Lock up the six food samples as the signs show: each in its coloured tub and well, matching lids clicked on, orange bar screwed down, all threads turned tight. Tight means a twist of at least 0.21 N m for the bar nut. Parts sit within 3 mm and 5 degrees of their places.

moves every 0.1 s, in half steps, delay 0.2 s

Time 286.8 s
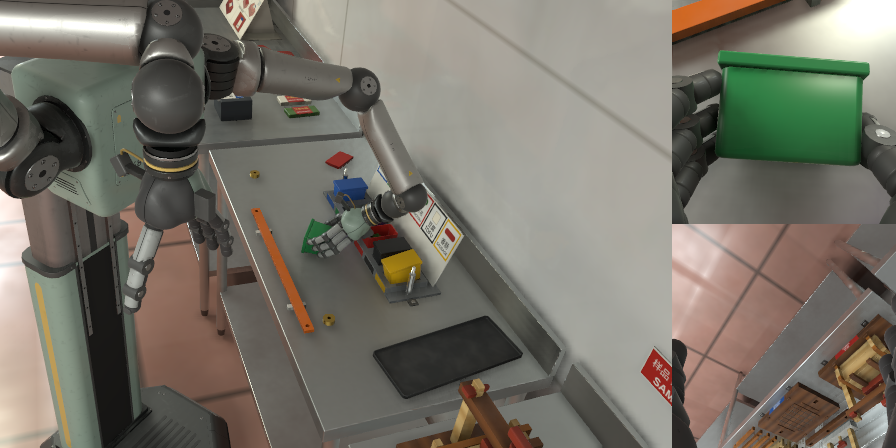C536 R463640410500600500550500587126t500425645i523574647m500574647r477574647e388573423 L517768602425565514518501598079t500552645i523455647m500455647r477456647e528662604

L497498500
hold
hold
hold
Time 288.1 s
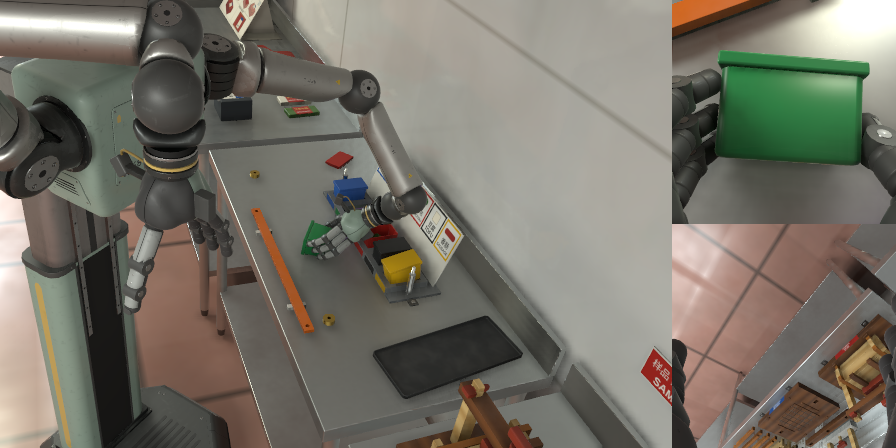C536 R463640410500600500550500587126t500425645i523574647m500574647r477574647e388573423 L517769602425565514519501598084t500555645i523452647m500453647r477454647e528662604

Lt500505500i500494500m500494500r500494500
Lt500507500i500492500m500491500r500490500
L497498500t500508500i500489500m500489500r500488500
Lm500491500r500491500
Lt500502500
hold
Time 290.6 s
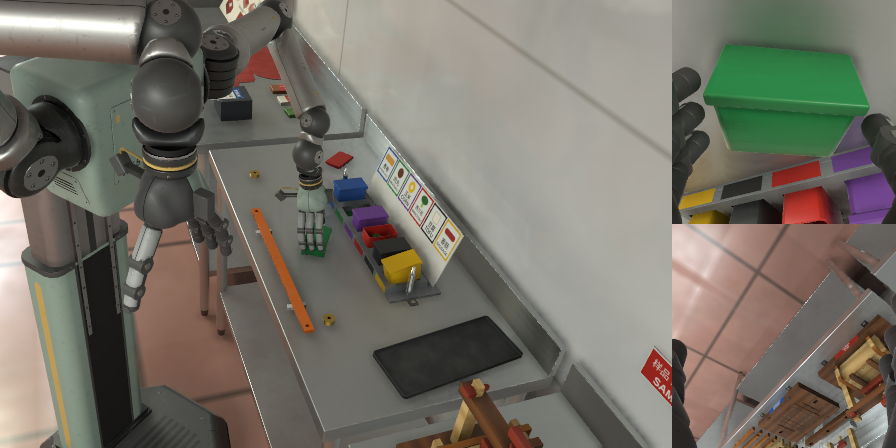C536 R463640411500600501550500587126t500425645i523574647m500574647r477574647e389573423 L514765603527596495518500598104t500561645i523441647m500440647r477441647e468644660

L493506502496502476500
L496506502496502476500e545494490
L497504503495500475500e597492474
L494506500494500476500
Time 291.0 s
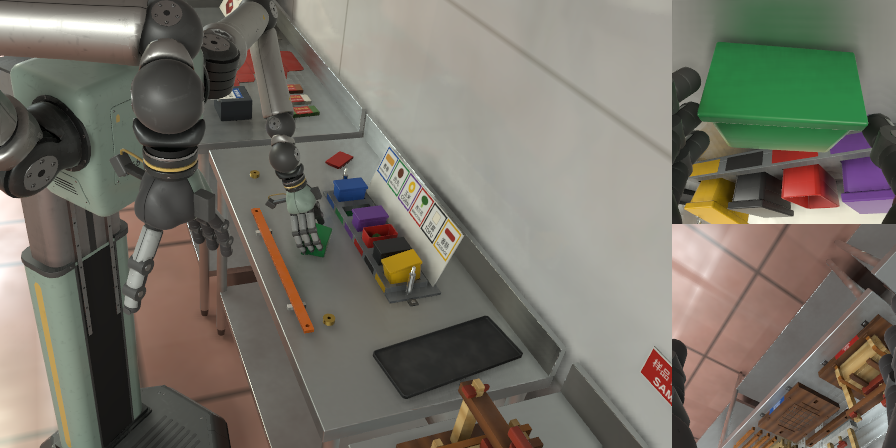C536 R463640410500600501550500587126t500425645i523574647m500574647r477574647e389573423 L513766604546589492518500598104t500561645i523441647m500440647r477441647e468644660

L496506499495500475500
L496506499495500472500
L493504499495500475500
L496500499497498485500
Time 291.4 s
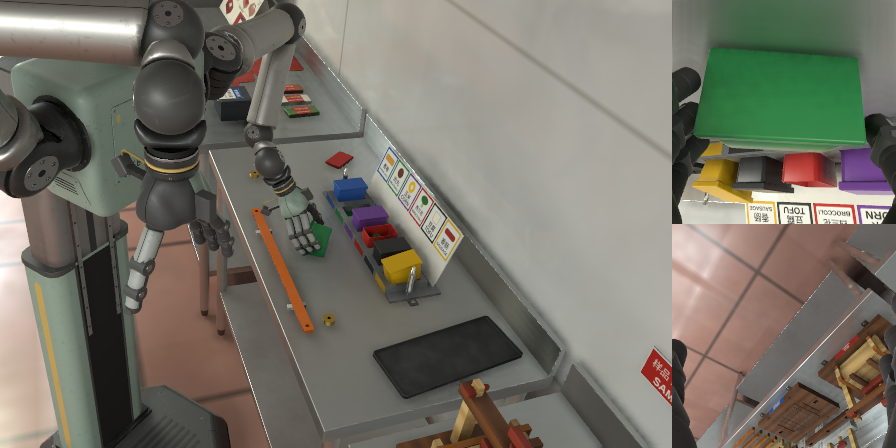C536 R463640410499600500550500587126t500425645i523574647m500574647r477574647e389573423 L513767604560579489519500598104t500561645i523441647m500440647r477441647e490652651

hold
hold
hold
hold
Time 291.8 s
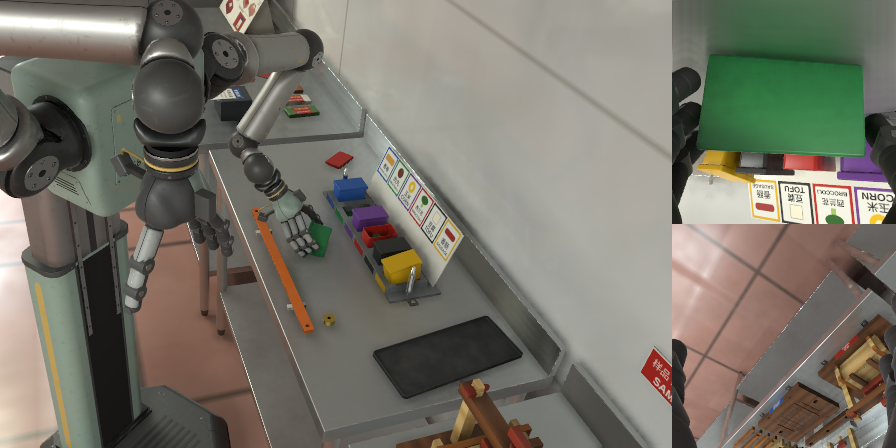C536 R463640411500600500550500587126t500425645i523574647m500574647r477574647e389573423 L512768604567573488518500598104t500561645i523441647m500440647r477441647e495658648

hold
hold
L498498499
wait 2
Lt500499501i500499500
Lt500495501i500502500m500503500r500503500
Lt500491500i500506500m500507500r500506500
Lt500489500i500509500m500510500r500509500
Lt500491500i500511500m500511500r500511500
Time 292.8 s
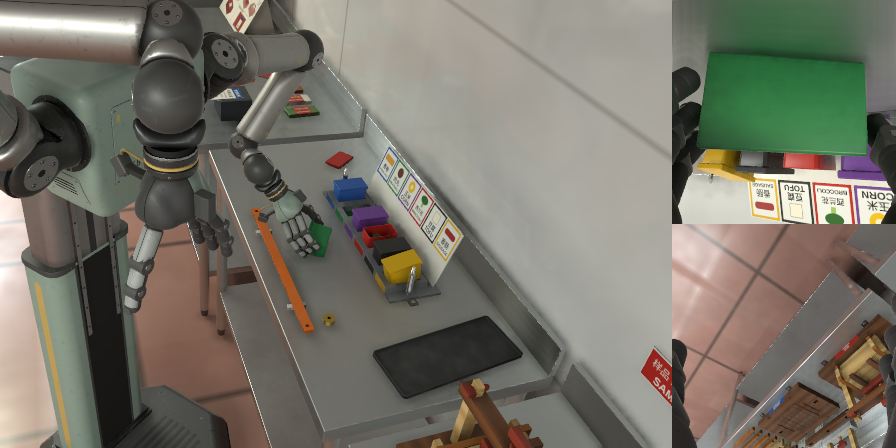C536 R463640410500600500550500587126t500425645i523574647m500574647r477574647e389573423 L512768604567573488518500598100t500559645i523441647m500441647r477442647e495658647

Lt500494500i500511500m500511500r500511500
Lt500495500i500510500m500505500r500504500
Lt500505500i500499500m500499500r500499500
Lt500498501i500501500m500501500r500501500
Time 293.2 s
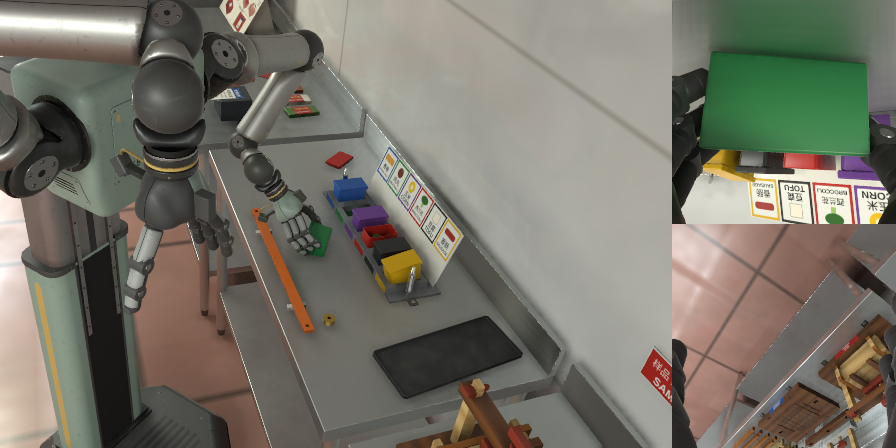C536 R463640410500600500550500587126t500425645i523574647m500574647r477574647e389573423 L512768604567573488518500598082t500552645i523451647m500452647r477453647e495658647

Lt500491501i500503500m500505500r500504500
Lt500485500i500506500m500507500r500508500
Lt500487500
Lt500486500i500510500m500510500r500511500
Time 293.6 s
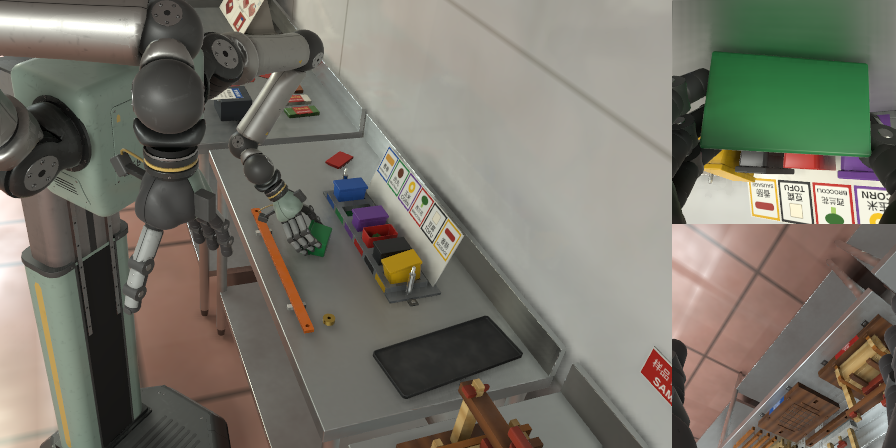C536 R463640410500600500550500587126t500425645i523574647m500574647r477574647e389573423 L512768604567573488518500598083t500553646i523450647m500452647r477452647e495658647

Lt500488500i500511500m500511500
hold
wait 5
L500484500503502505500
L503472500507506514500
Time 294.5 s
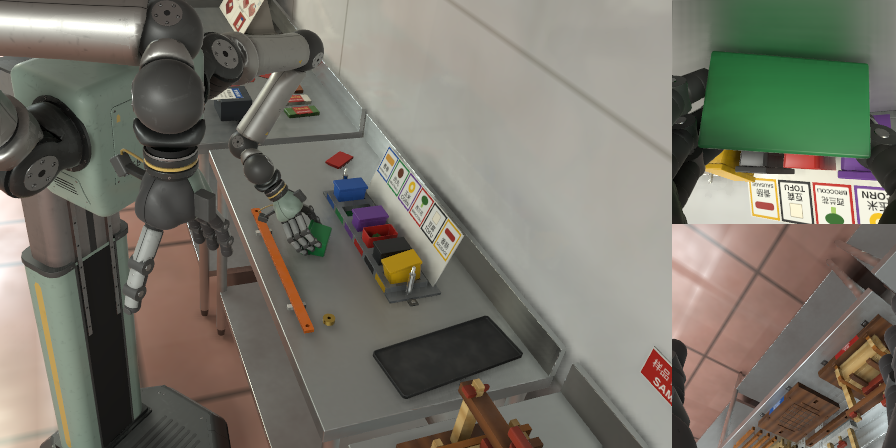C536 R463640410500600500550500587126t500425645i523574647m500574647r477574647e389573423 L512768604567573488518500598081t500551645i523451647m500453647r477453647e495658647

L503474497510508522500e426410548
L501482496512508526500e429420535
L503484497512508529500
L501488498514510530500
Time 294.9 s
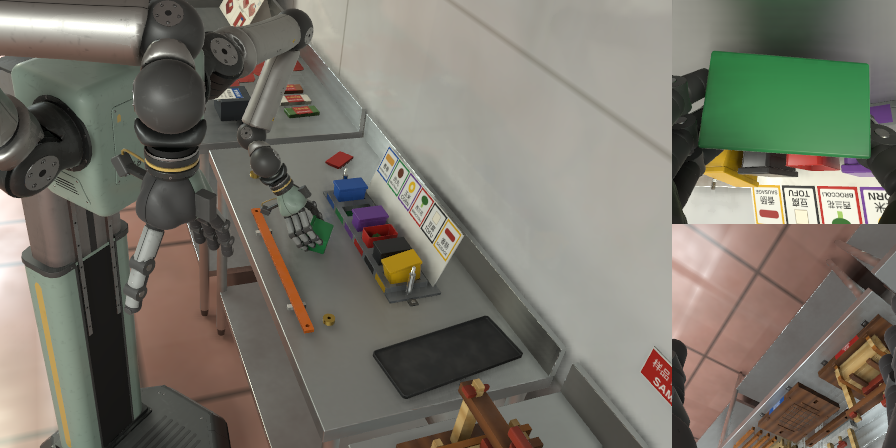C536 R463640411500600500550500587126t500425645i523574647m500574647r477574647e389573423 L513763604557581490522497597081t500551645i523451647m500453647r477453647e482642656

L501488498516510531500
L501490498514510533500
L501490498516510534500
L501490498517510535500
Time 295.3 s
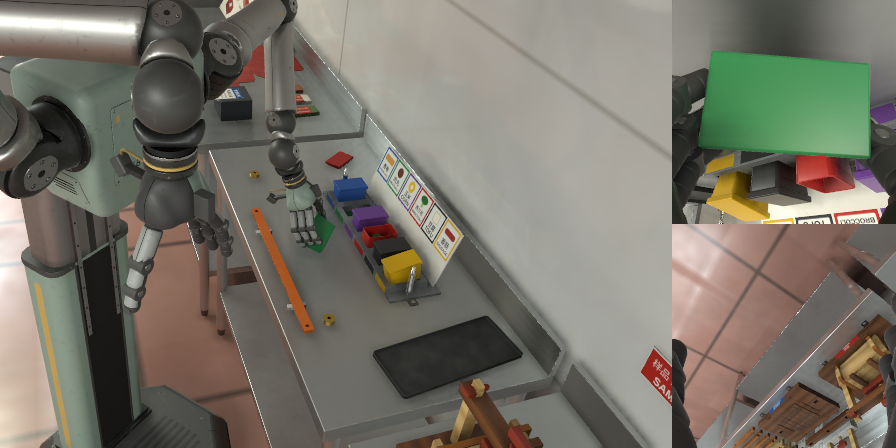C536 R463640410499600500550500587126t500425645i523574647m500574647r477574647e389573423 L514761603538592495531492595081t500551645i523451647m500453647r477453647e476636657

L503490497518512538500
L505490494521512544500
L505492494522512545500
L506494492522514545500
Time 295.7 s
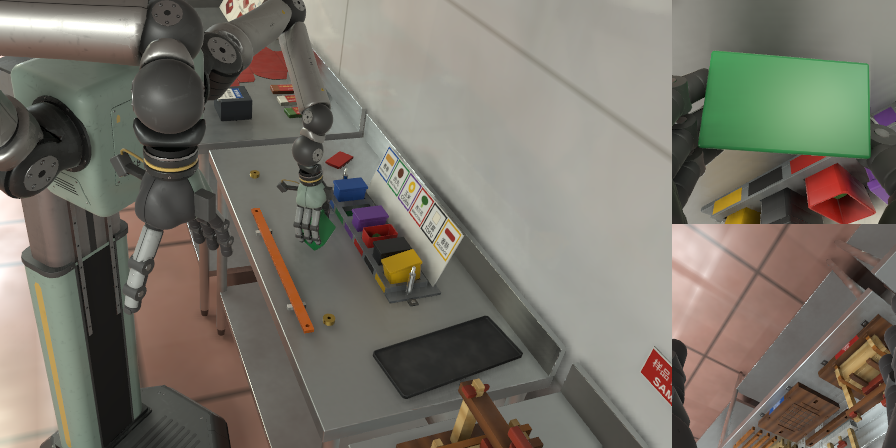C536 R463640411500600500550500587126t500425645i523574647m500574647r477574647e389573423 L514759603512599505541490591081t500551645i523451647m500453647r477453647e487642653

L505496491521514541500
L501500490516510531500
L498504490510506522500e551522454
L500504494509506518500e547504456
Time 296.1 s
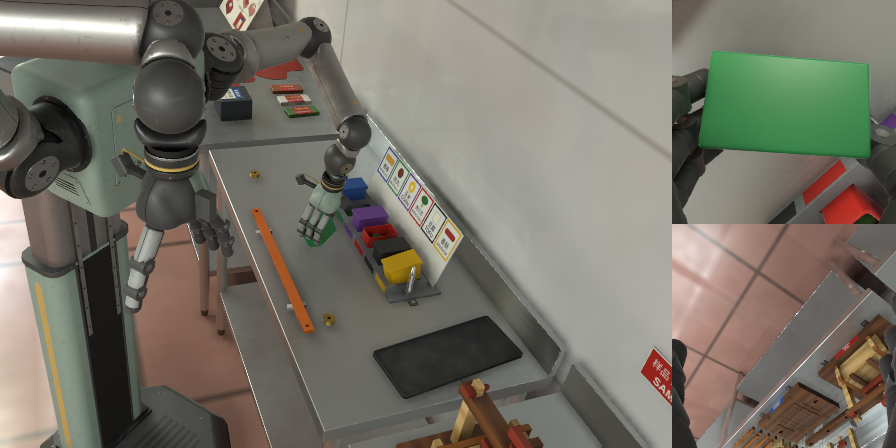C536 R463640410499600500550500587126t500425645i523574647m500574647r477574647e389573423 L516758603483596521553491585081t500551645i523451647m500453647r477453647e503653642

L501500498510506516500e547492456
L503504497512506520500e555492444
L505508497516510531500e573496413
L507512495520512538500e582502383
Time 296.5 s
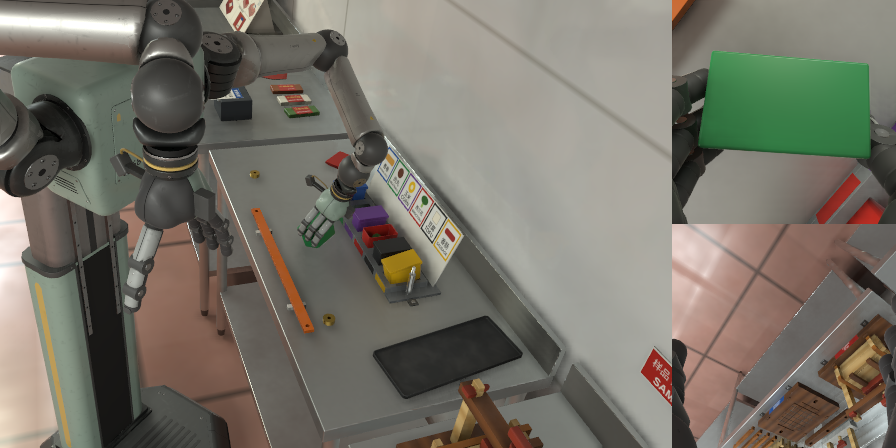C536 R462640411500600500550500587126t500425645i523574647m500574647r477574647e389573423 L516759602469590530558493581081t500551645i523451647m500453647r477453647e513652632

L508516494519512534500e566508383
L505518494512508526500e546516405
L500512497507504514500
hold
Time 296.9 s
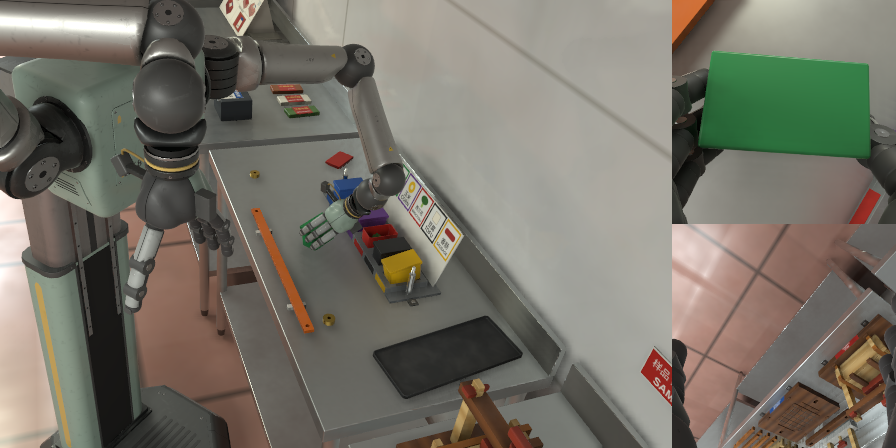C536 R463640410499600500550500587126t500425645i523574647m500574647r477574647e389573423 L517762601452577542565499576081t500551645i523451647m500453647r477453647e527654610

hold
hold
hold
L498504499
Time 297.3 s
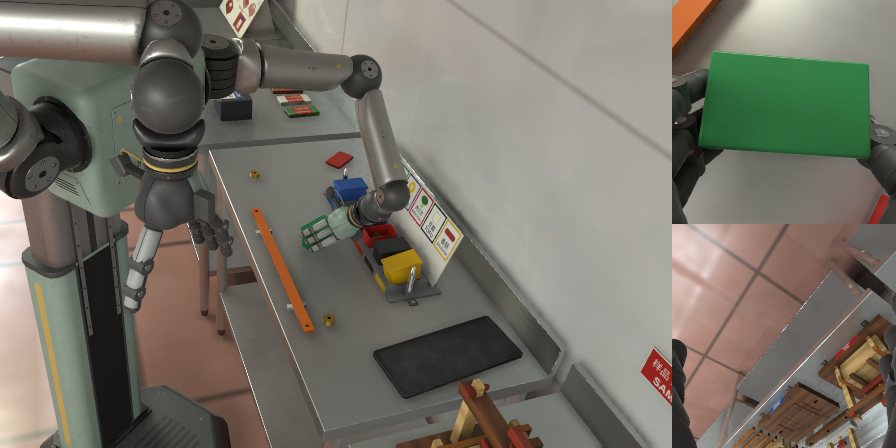C536 R462640411500600500550500587126t500425645i523574647m500574647r477574647e388573423 L517763601449574544565500576081t500551645i523451647m500453647r477453647e528655608

L498508499
L497508500
L497506500
L497506500
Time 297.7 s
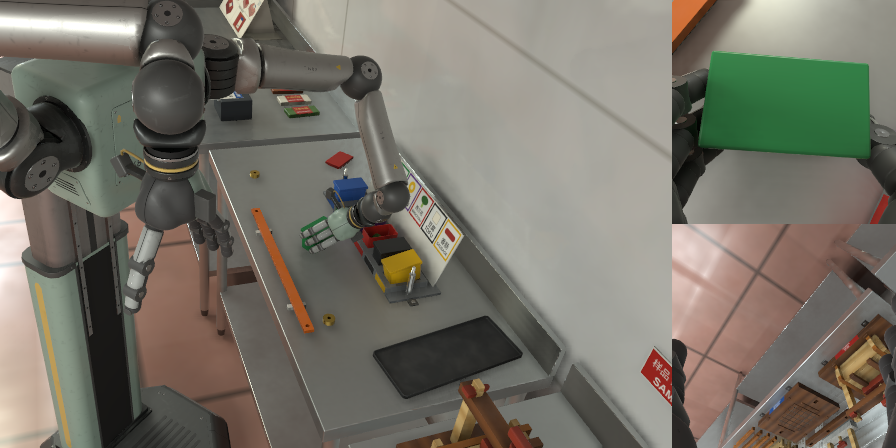C536 R463640410499600501550500587126t500425645i523574647m500574647r477574647e388573423 L517765601450574544565499576081t500551645i523451647m500453647r477453647e528656607

L497508500
L498508499
L498506499
L497498500
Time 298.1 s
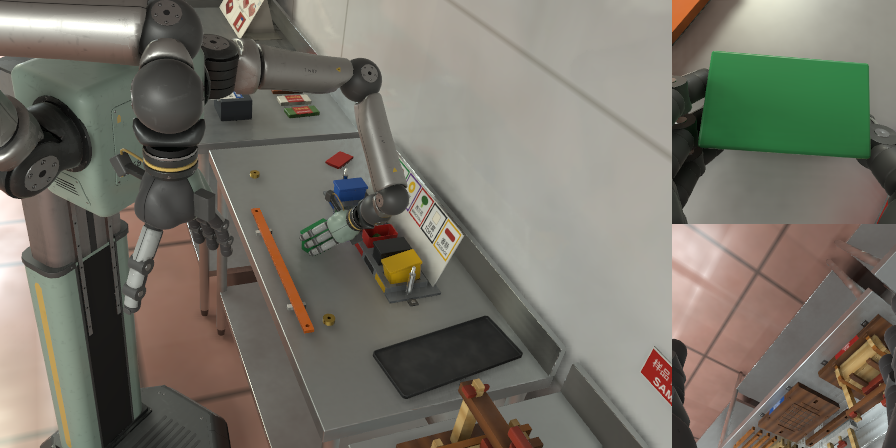C536 R463640410500600500550500587126t500425645i523574647m500574647r477574647e388573423 L517767601449574544565499576081t500551645i523451647m500453647r477453647e528657606

hold
hold
hold
L498498499
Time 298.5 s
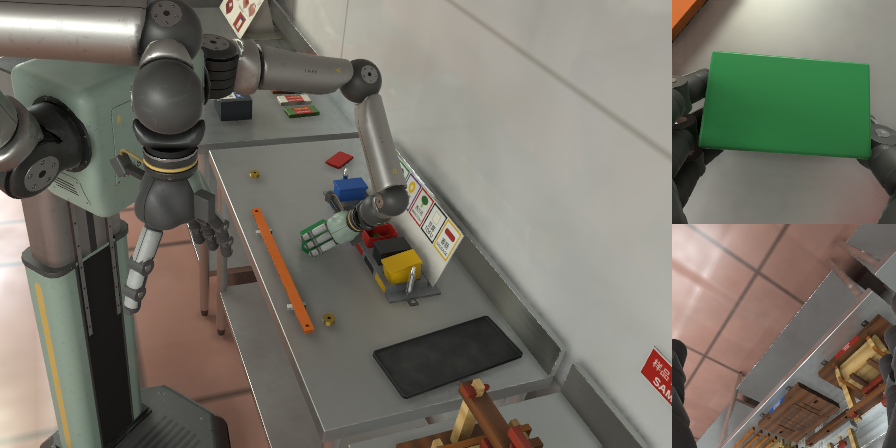C536 R463640410500600501550500587126t500425645i523574647m500574647r477574647e388573423 L517767601449574544565500576081t500551645i523451647m500453647r477453647e528657606

hold
Li500508500m500508500r500509499
Lt500494500i500504500m500504500r500504500
Lt500501500i500500501m500500501r500500501
Li500499500m500499500r500499500
hold
Lt500500501i500499500m500499500r500499500
Lt500501500i500499500m500499500r500499500
Lt500505500i500495500m500494500r500494500
Lt500509500i500492500m500491500r500490500
Lt500510499i500491499m500490499r500490499
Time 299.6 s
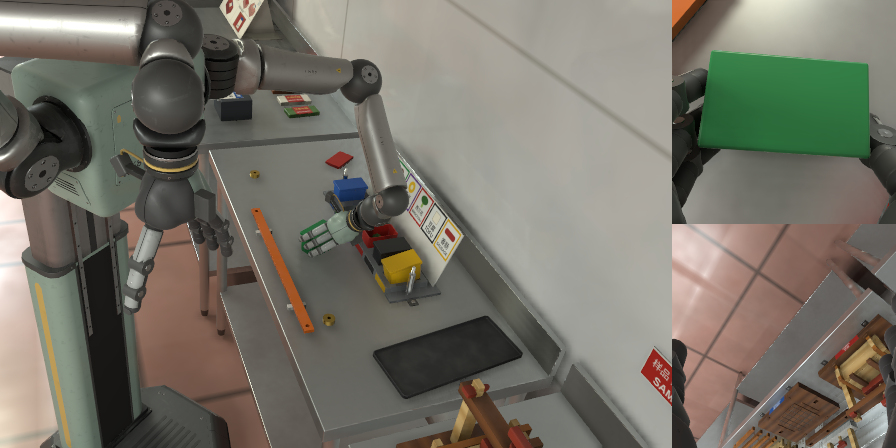C536 R463640410500600500550500587126t500425645i523574647m500574647r477574647e388573423 L517767601450574544565499576088t500555645i523448647m500450647r477450647e528657606

Lt500505499i500495499
Lt500502500
Li500499500
Lm500499500r500499500
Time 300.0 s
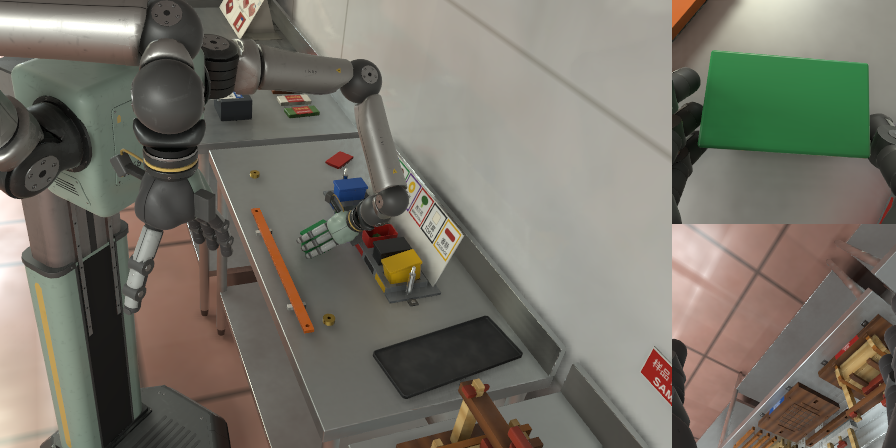C536 R463640410500600500550500587126t500425645i523574647m500574647r477574647e388573423 L517767601450574544565499576105t500562645i523439647m500440646r477440646e528657606

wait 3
L496496505491500489500
L494492508478500476500
L491490511470500467500
L491490511468502463500
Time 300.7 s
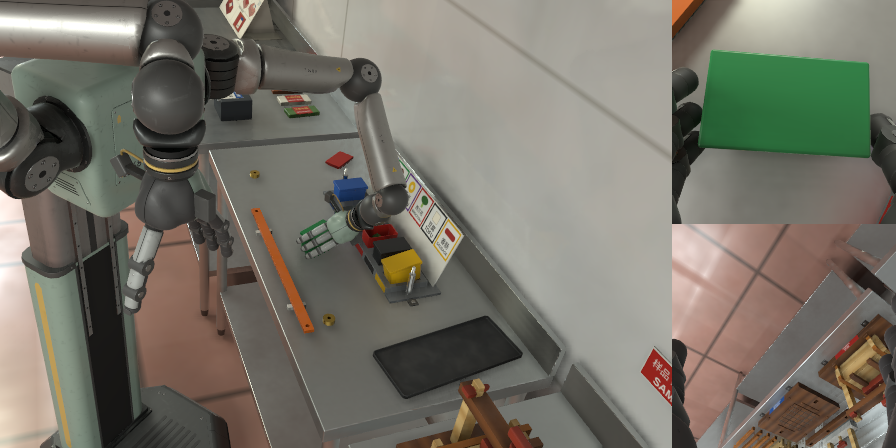C536 R463640410499600501550500587126t500425645i523574647m500574647r477574647e388573423 L517766602456581538565500576106t500563645i523439647m500439646r477439646e524654616

L489492507467500462500
L491494505467500465500
L492494506468500463500
L492492509468500463500
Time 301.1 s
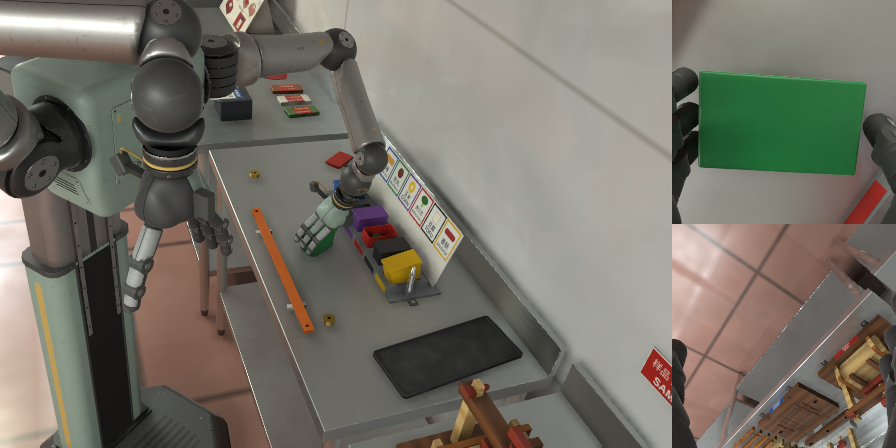C536 R463640411500600501550500587126t500425645i523574647m500574647r477574647e389573423 L516766603481597516566500575106t500563645i523439647m500439646r477439646e504649641

L492492509478500474500
L495494506489500488500
L498498499
hold
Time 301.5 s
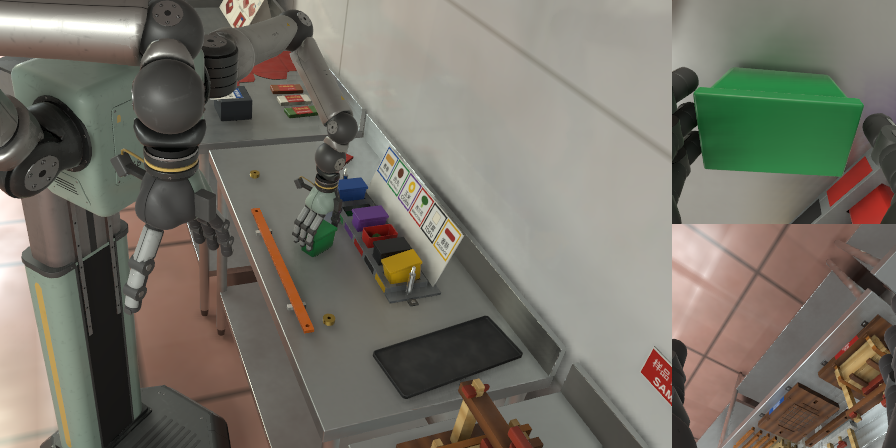C536 R462640411500600500550500587126t500425645i523574647m500574647r477574647e389573423 L515764604501600500566500575106t500563645i523439647m500439646r477439646e484649655

hold
L496500499
L492502494
L494502492e518496491
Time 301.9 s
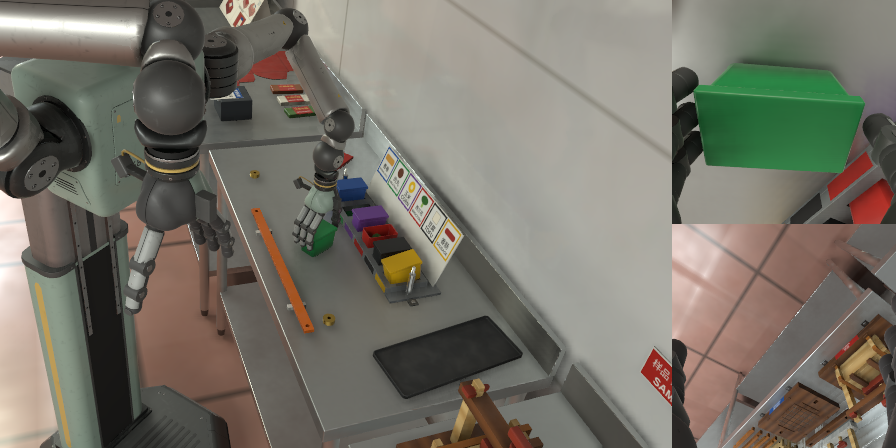C536 R463640410499600501550500587126t500425645i523574647m500574647r477574647e389573423 L516765603500600499566500575106t500563645i523439647m500439646r477439646e484649655

L497500495
hold
hold
Lt500499500m500501500r500501500
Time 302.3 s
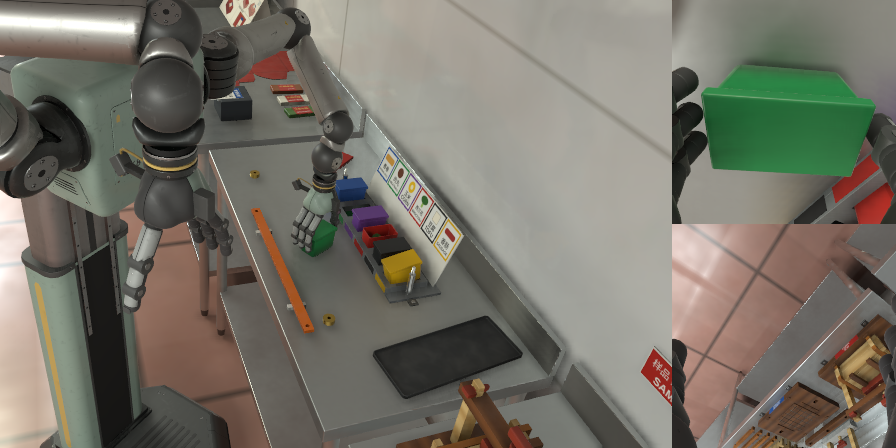C536 R463640411500600500550500587126t500425645i523574647m500574647r477574647e389573423 L515765602500600499566500575106t500563645i523439647m500439646r477439646e485648654

Lt500495500i500504500m500505500r500504500
Lt500492500i500507500m500508500r500508500
Lt500490500i500510500m500511500r500510500
Lt500491500i500511500m500511500r500511500
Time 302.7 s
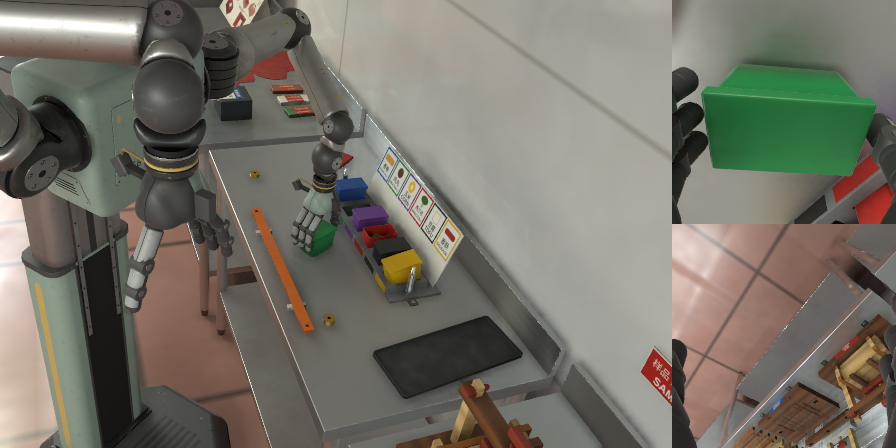C536 R463640411500600500550500587126t500425645i523574647m500574647r477574647e389573423 L515765602500600499566500575101t500560645i523441647m500442646r477442646e485648654

Lt500493500i500512500m500506500r500511500
Lt500494500i500505500m500506500r500506500
Lt500505500i500501500m500501500r500501500
Lt500500501i500502500m500503500r500502500
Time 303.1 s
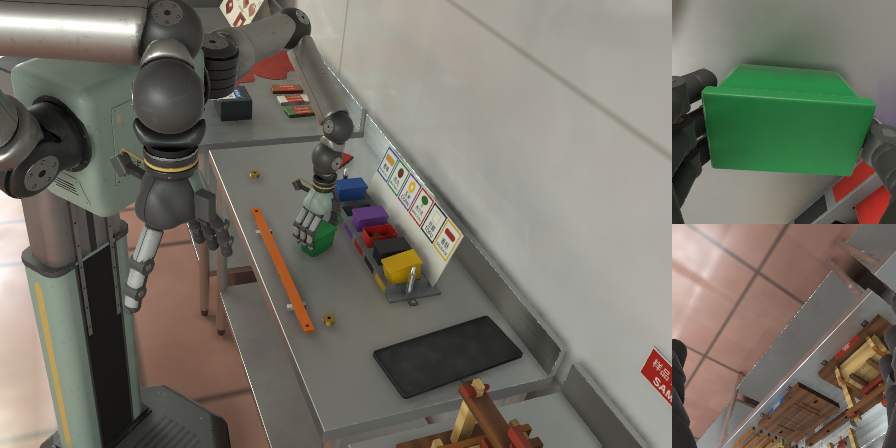C536 R463640410500600500550500587126t500425645i523574647m500574647r477574647e389573423 L515765602500600499566500575083t500553645i523452647m500452646r477452646e485648654

Lt500493500i500504500m500505500r500505500
Lt500487500i500505500m500506500r500506500
Lt500488500i500505500
Lt500487500i500509500m500510500r500510500
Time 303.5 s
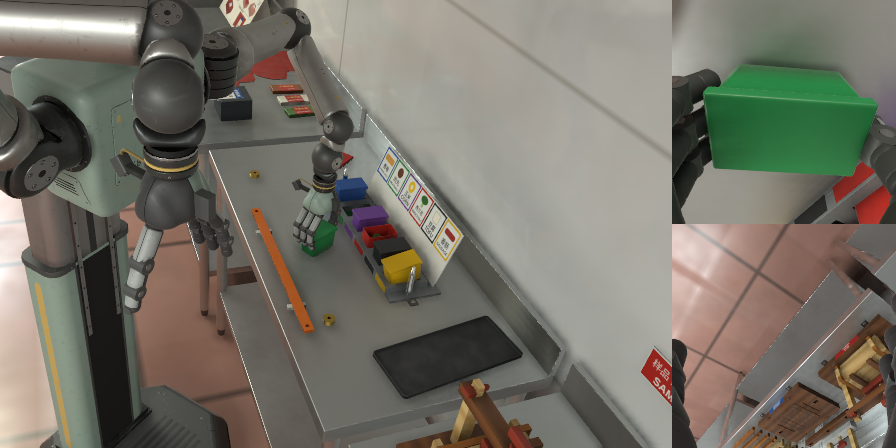C536 R463640411500600500550500587126t500425645i523574647m500574647r477574647e389573423 L515765602500600499566500575084t500554645i523453647m500453646r477453646e485648654

Li500510500
hold
hold
L499472502501504498500
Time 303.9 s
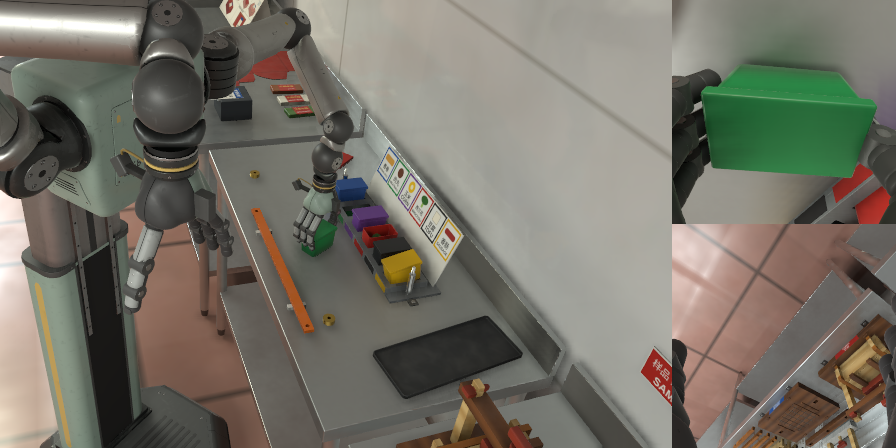C536 R463640410500600500550500587126t500425645i523574647m500574647r477574647e389573423 L515765602500600499566500575081t500552645i523453647m500453646r477453646e485648654

L501444508501510498500
L507438542502524501500
L517446579502540501500
L526466603500550500500e435492518
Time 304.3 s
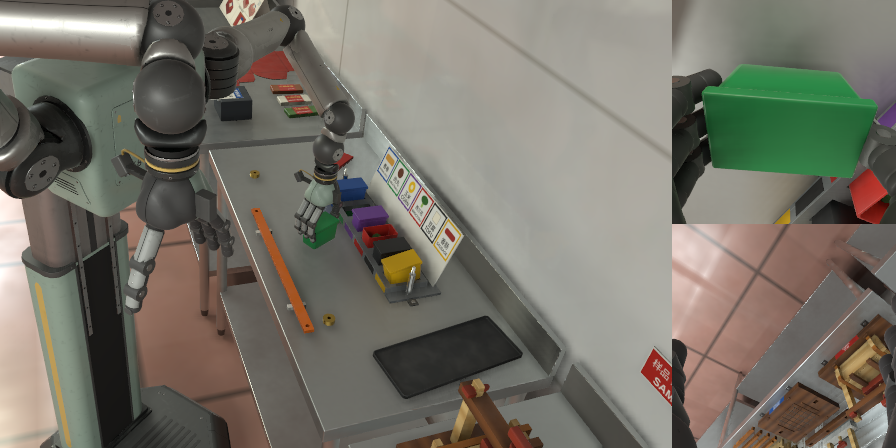C536 R463640410499600501550500587126t500425645i523574647m500574647r477574647e389573423 L516756606500600500573500568081t500552645i523454647m500453646r477453646e478646657

L534484615500554500500e450496513
L550494612501542498500e483496504
L565498599503524500500e517498496
L577500573503512500500
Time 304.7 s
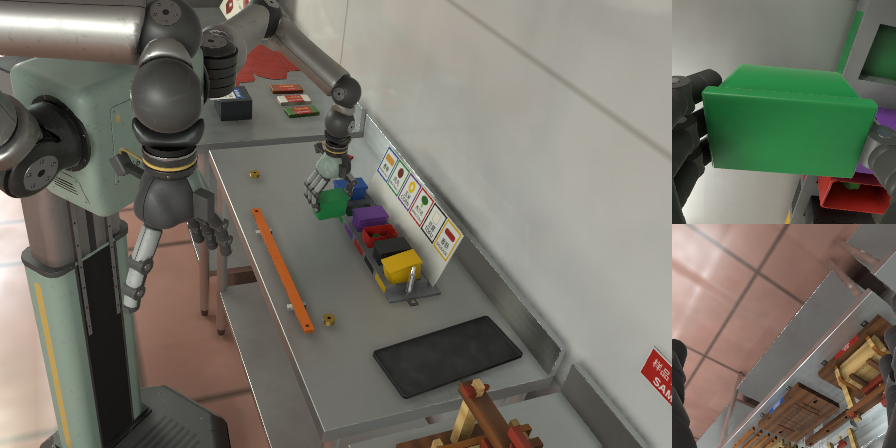C536 R462640411500600500550500587126t500425645i523574647m500574647r477574647e389573423 L524752630500600500592500540081t500552645i523454647m500453646r477453646e467645660

L576502543
L565506526
L544510516
L519508508
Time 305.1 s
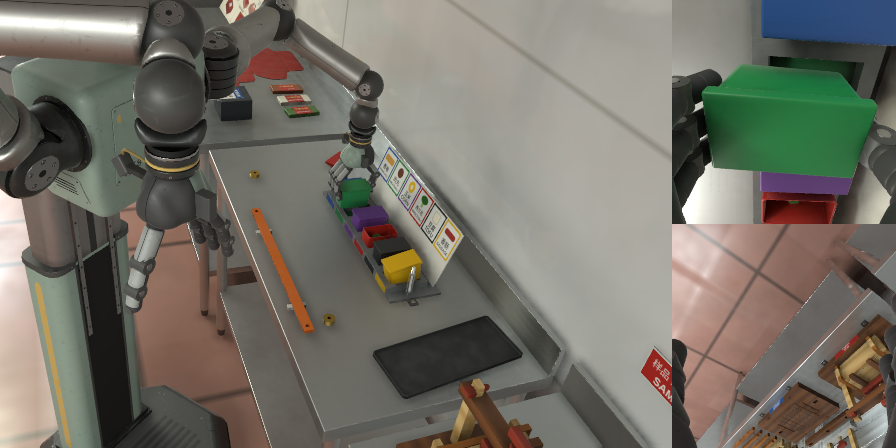C536 R463640410499600500550500587126t500425645i523574647m500574647r477574647e389573423 L541753642499600500594500535081t500552645i523454647m500453646r477453646e478645657

L503500503
hold
hold
hold
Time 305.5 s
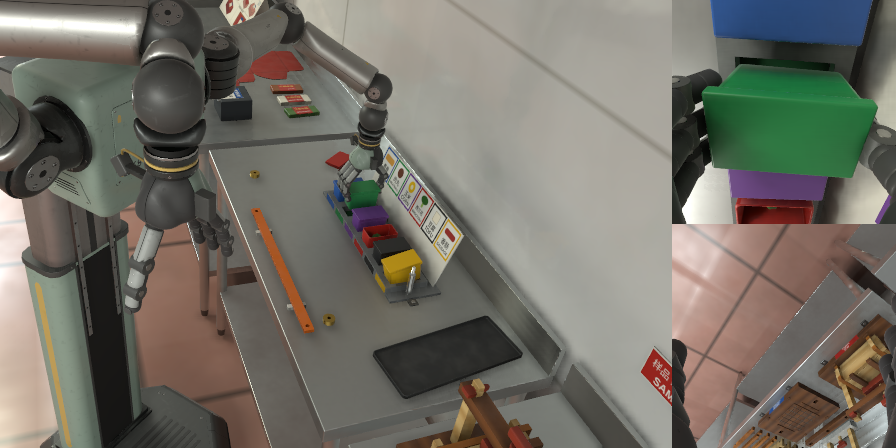C536 R463640411500600500550500587126t500425645i523574647m500574647r477574647e389573423 L543754643500600501594500535081t500552645i523454647m500453646r477453646e481646656

hold
L500498497
hold
hold
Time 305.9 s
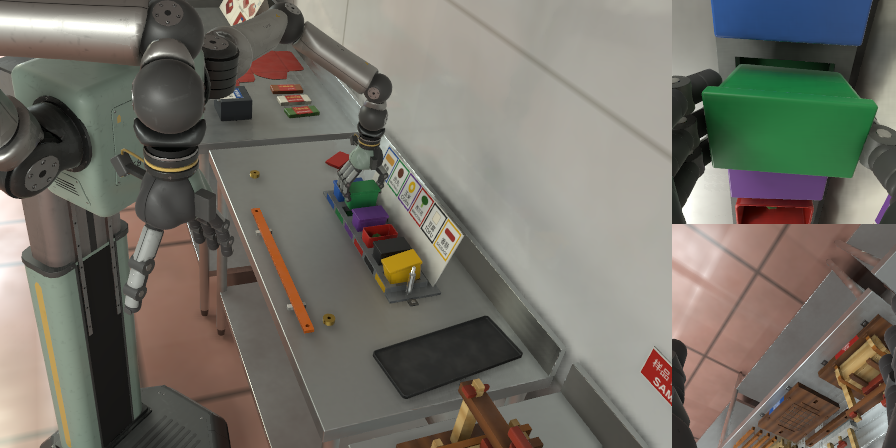C536 R463640411499600500550500587126t500425645i523574647m500574647r477574647e389573423 L543754643500600501594500535081t500552645i523454647m500453646r477453646e481646656

hold
L493508496
L488518495
L491512498
L496502499
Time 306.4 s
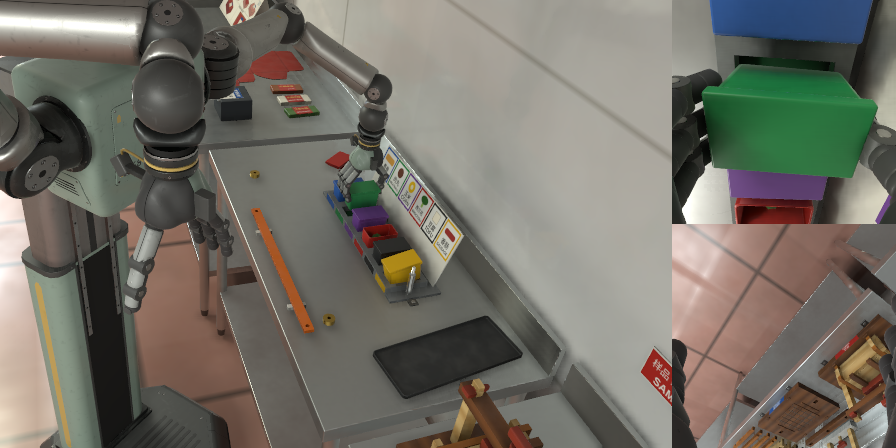C536 R463640411500600500550500587126t500425645i523574647m500574647r477574647e389573423 L543756642500600501594500535081t500552645i523454647m500453646r477453646e481646656

hold
hold
hold
L498502499
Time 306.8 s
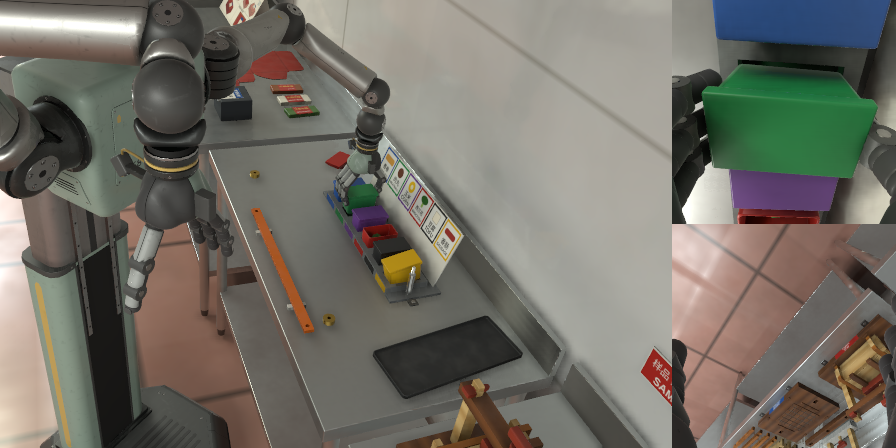C536 R463640411500600500550500587126t500425645i523574647m500574647r477574647e389573423 L542757642500600501594500535081t500552645i523454647m500453646r477453646e482646656

L500506500498498499500
L500508500
L498508499
L497508497
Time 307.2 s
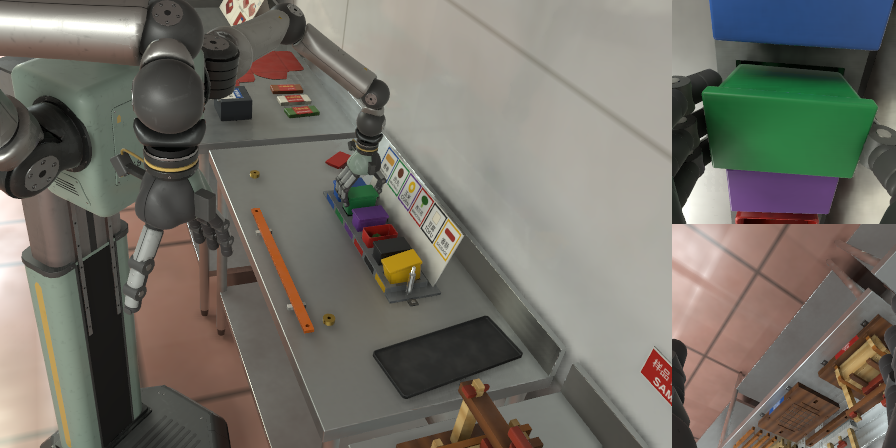C536 R463640411500600500550500587126t500425645i523574647m500574647r477574647e389573423 L543759642500600500593500536081t500552645i523454647m500453646r477453646e482646655

L497508500
L497508500
L497508500
L498510499
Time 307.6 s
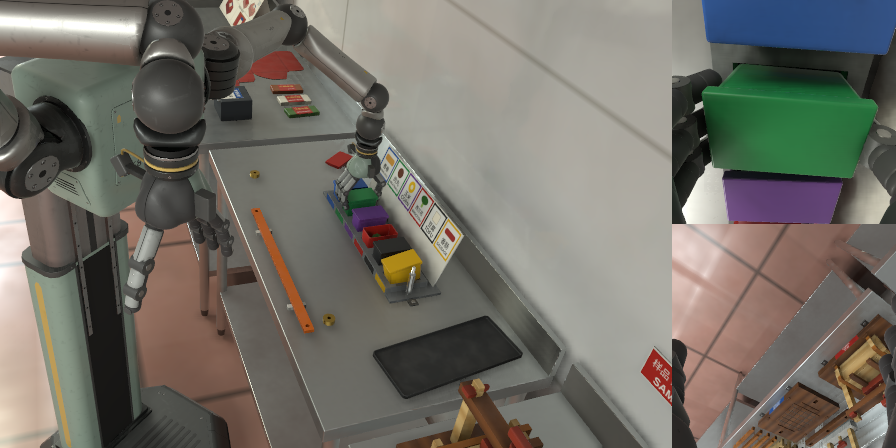C536 R463640411499600500550500587126t500425645i523574647m500574647r477574647e389573423 L542761642500600500593500536081t500552645i523454647m500453646r477453646e483646655

L497508500
hold
L497498497
hold
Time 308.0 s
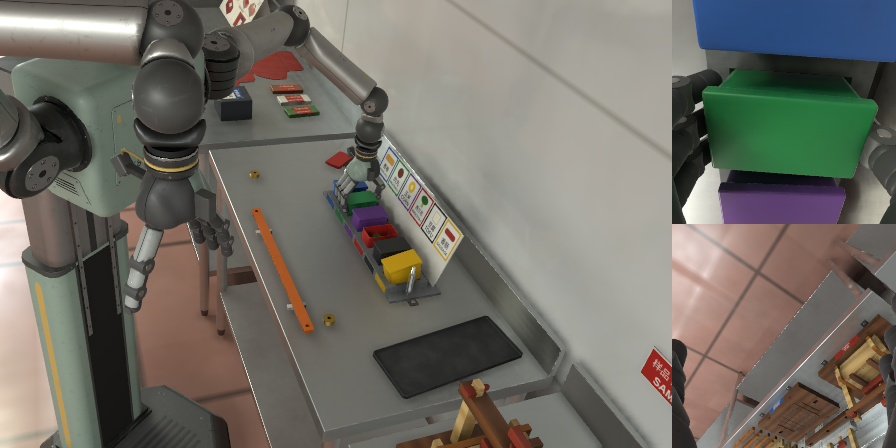C536 R463640411499600500550500587126t500425645i523574647m500574647r477574647e389573423 L542763642500600500593500536081t500552645i523454647m500454646r477453646e484646654

hold
Lt500491501i500506500m500507500r500507500
Lt500497500i500502500m500502500r500502500
Lt500501500i500499500m500499500r500499500
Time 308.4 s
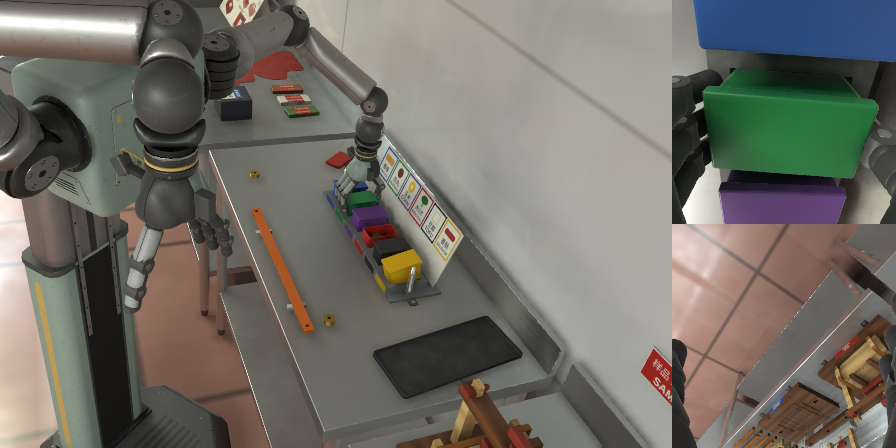C536 R463640411500600500550500587126t500425645i523574647m500574647r477574647e389573423 L542763642500600500593500536081t500553645i523454647m500454646r477454647e484646654

hold
Li500499500m500499500r500499500
Lt500500501i500499500m500499500r500499500
Lt500502500i500497500m500497500r500497500
